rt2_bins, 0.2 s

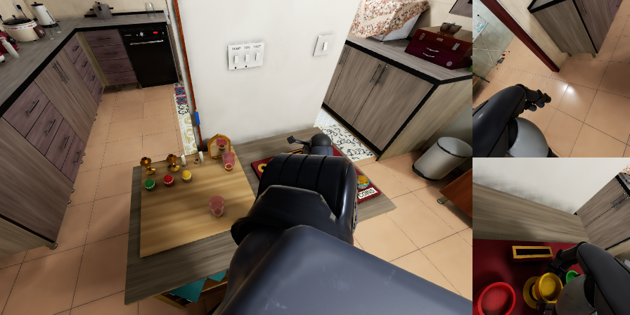R 94 -755 65, -1 0 -100, 17 -98 0, 36, tips 15 20 124, 24 71 125, 6 71 125, -10 43 56, -22 42 51. L 399 340 297, 0 0 -100, -98 -20 0, 96, tips 15 12 123, 21 -106 124, 4 -106 125, -13 -107 122, -28 -104 102. Base. Head -61 47. Camera 88 -70 726, 33 -60 -73, -88 -48 0

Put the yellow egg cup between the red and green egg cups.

0 129 128 122 128 128 128 199 128 128 128 128 128 128 128 128 128 128 128 128 128 128 128 128 128 128 128 128 128 0 128 128 128 128 128 128 128 128 128 128 128 128 128 128 128 128 128 128 128 128
